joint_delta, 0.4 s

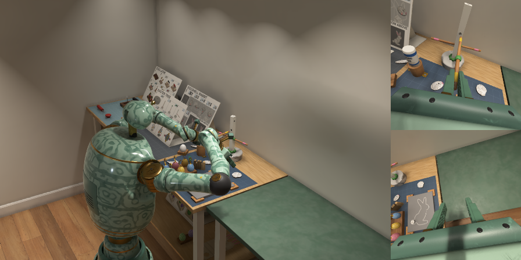R joints 122 64 -83 132 112 -108 104, 486 -254 312, 61 -1 -79, -2 -100 -1, 46. L joints 106 38 -106 107 53 -88 -57, 665 191 194, 86 15 -49, 19 -98 2, 9. Torso joints 251. Base. Camera -643 -1734 1368, 48 76 -43, 85 -53 0

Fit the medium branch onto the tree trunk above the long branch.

L500498500486498513486491 B500500500
